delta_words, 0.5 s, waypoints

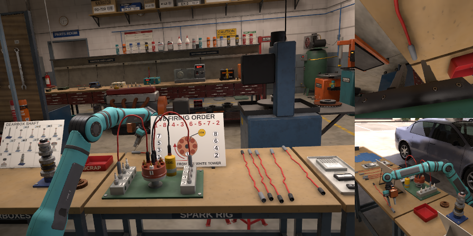R -306 539 1681, -47 87 11, -24 0 -97, 38. Base. Camera 598, -2 22 97, 100 7 0

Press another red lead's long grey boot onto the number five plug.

R right 1 down 30 near 2 cw 1 tipright 1 B500501500
